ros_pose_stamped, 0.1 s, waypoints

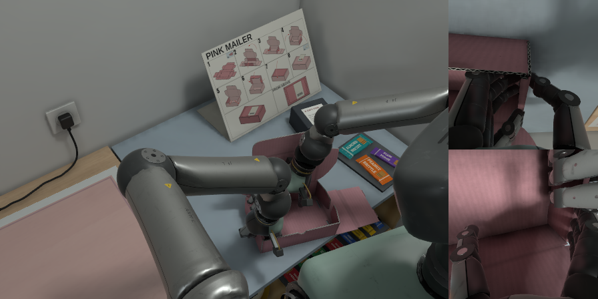R 531 -64 58, 3 30 -95, 4 95 31, 126, tips 0 -76 145, 23 76 146, 0 75 146, -23 75 146. L 479 18 39, 27 -2 -96, 8 100 0, 6, tips 0 12 143, 23 -11 146, 0 -11 146, -23 -12 146. Base. Camera -78 323 1059, 63 -24 -74, -35 -94 0
right_pose: {position: {x: 0.5313, y: -0.0644, z: 0.0576}, orientation: {x: 0.022, y: 0.988, z: 0.154, w: 0.011}}
right_gripper: {position: 0.1261}
right_thumb: {thumb_x: 0.0000, thumb_y: -0.0757, thumb_z: 0.1448}
right_index: {index_x: 0.0230, index_y: 0.0760, index_z: 0.1458}
right_middle: {middle_x: 0.0000, middle_y: 0.0753, middle_z: 0.1458}
right_ring: {ring_x: -0.0230, ring_y: 0.0752, ring_z: 0.1460}
left_pose: {position: {x: 0.4792, y: 0.0180, z: 0.0390}, orientation: {x: 0.039, y: 0.990, z: -0.005, w: 0.134}}
left_gripper: {position: 0.0056}
left_thumb: {thumb_x: 0.0000, thumb_y: 0.0120, thumb_z: 0.1431}
left_index: {index_x: 0.0230, index_y: -0.0114, index_z: 0.1462}
left_middle: {middle_x: 0.0000, middle_y: -0.0113, middle_z: 0.1457}
left_ring: {ring_x: -0.0230, ring_y: -0.0116, ring_z: 0.1458}
base: {forward: 0.0000, left: 0.0000, turn_left: 0.000}

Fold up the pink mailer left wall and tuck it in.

right_pose: {position: {x: 0.5302, y: -0.0690, z: 0.0480}, orientation: {x: 0.026, y: 0.991, z: 0.128, w: 0.007}}
right_gripper: {position: 0.1182}
right_thumb: {thumb_x: 0.0000, thumb_y: -0.0753, thumb_z: 0.1453}
right_index: {index_x: 0.0230, index_y: 0.0629, index_z: 0.1504}
right_middle: {middle_x: 0.0000, middle_y: 0.0633, middle_z: 0.1508}
right_ring: {ring_x: -0.0230, ring_y: 0.0651, ring_z: 0.1493}
left_pose: {position: {x: 0.4795, y: 0.0178, z: 0.0367}, orientation: {x: 0.040, y: 0.990, z: -0.002, w: 0.133}}
left_gripper: {position: 0.0004}
left_thumb: {thumb_x: 0.0000, thumb_y: 0.0059, thumb_z: 0.1410}
left_index: {index_x: 0.0230, index_y: -0.0069, index_z: 0.1443}
left_middle: {middle_x: 0.0000, middle_y: -0.0062, middle_z: 0.1437}
left_ring: {ring_x: -0.0230, ring_y: -0.0076, ring_z: 0.1444}
base: {forward: -0.0003, left: -0.0001, turn_left: 0.000}
